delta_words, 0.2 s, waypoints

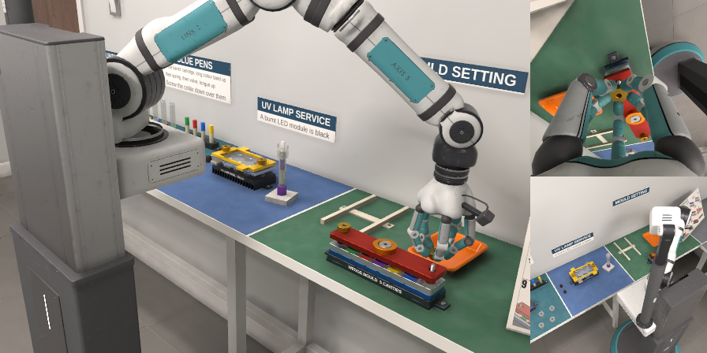R 337 518 916, -3 100 2, -85 -3 52, 25, tips 0 -18 145, 17 -6 145, 13 17 146, -13 18 146, -19 -7 145. Base. Camera 633, 0 37 93, 100 -1 0

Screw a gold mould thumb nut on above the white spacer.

R left 1 down 5 close 15t500507496i490504495m490490493r510488492l511507494 B500500500
